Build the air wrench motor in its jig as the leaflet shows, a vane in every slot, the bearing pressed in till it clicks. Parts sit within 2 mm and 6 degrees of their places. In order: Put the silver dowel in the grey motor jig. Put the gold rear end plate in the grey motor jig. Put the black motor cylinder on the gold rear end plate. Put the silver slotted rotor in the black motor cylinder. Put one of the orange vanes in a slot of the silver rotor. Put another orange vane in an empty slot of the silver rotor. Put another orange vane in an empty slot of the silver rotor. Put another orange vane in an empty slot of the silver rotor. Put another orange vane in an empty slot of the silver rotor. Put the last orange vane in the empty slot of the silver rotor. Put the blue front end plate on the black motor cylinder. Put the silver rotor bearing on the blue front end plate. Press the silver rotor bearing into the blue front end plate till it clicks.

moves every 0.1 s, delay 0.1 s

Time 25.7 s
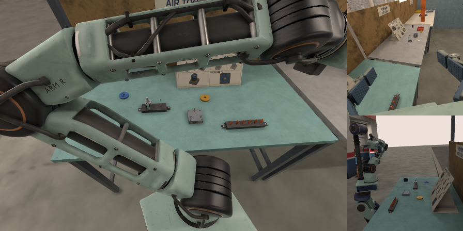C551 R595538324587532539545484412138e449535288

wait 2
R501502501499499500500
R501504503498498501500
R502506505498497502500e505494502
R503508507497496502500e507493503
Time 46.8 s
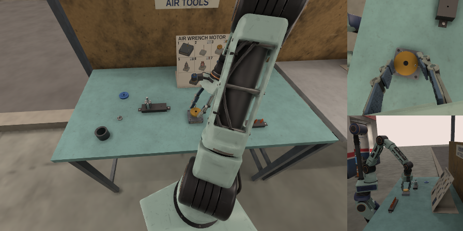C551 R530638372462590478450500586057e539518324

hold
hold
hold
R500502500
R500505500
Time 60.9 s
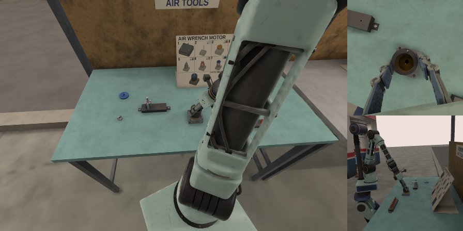C551 R530636370475591534581500559057e530503298

hold
hold
hold
hold
R500489500
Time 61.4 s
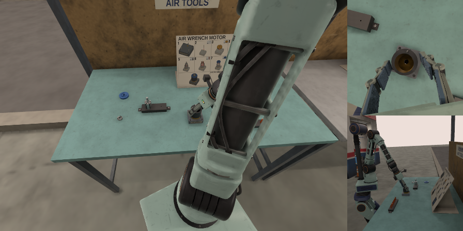C551 R530637370475591534581500559071e530503298

R499477500500500500474
R494471501501499500500
R486472504500498500500
R470481508500495500500
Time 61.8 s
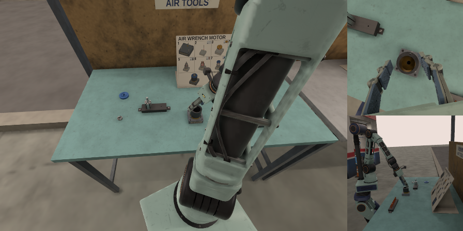C551 R529627371475590534580500560060e527500291

R455489512500492500500
R449495512500491501500
R449496513500492501500
R449496512500492500500
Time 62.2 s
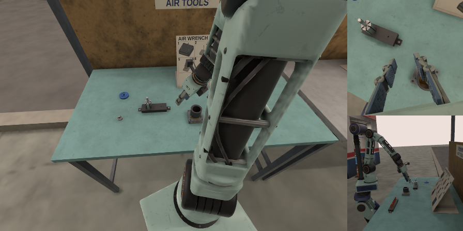C551 R507622376471591530572500569045e522500290

R448495513500491500500
R447495512500491501500
R448495512501491501500
R449495512501491501500
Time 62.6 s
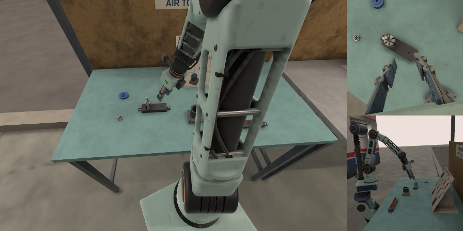C551 R484620381467591526562500579045e518501296

R452497511500492501500
R464505508500495501500
R479510505501497501500
R491508503
